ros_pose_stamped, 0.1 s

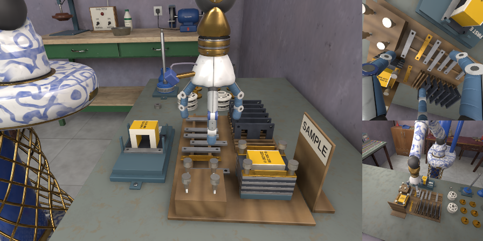R 560 -115 108, -1 2 -100, 1 100 2, 121, tips 0 -69 147, 60 35 147, -59 34 147. Base. Camera 541 -579 355, -9 88 -47, 100 8 -3
pose: {position: {x: 0.5601, y: -0.1149, z: 0.1084}, orientation: {x: -0.004, y: -1.000, z: -0.011, w: 0.004}}
gripper: {position: 0.1210}
thumb: {thumb_x: 0.0000, thumb_y: -0.0686, thumb_z: 0.1467}
index: {index_x: 0.0596, index_y: 0.0346, index_z: 0.1468}
middle: {middle_x: -0.0589, middle_y: 0.0339, middle_z: 0.1467}
base: {forward: 0.0000, left: 0.0000, turn_left: 0.000}

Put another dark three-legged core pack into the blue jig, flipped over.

pose: {position: {x: 0.6043, y: -0.1013, z: 0.1100}, orientation: {x: -0.005, y: -1.000, z: 0.024, w: 0.000}}
gripper: {position: 0.1212}
thumb: {thumb_x: 0.0000, thumb_y: -0.0687, thumb_z: 0.1467}
index: {index_x: 0.0591, index_y: 0.0342, index_z: 0.1467}
middle: {middle_x: -0.0588, middle_y: 0.0339, middle_z: 0.1466}
base: {forward: -0.0001, left: -0.0001, turn_left: 0.000}
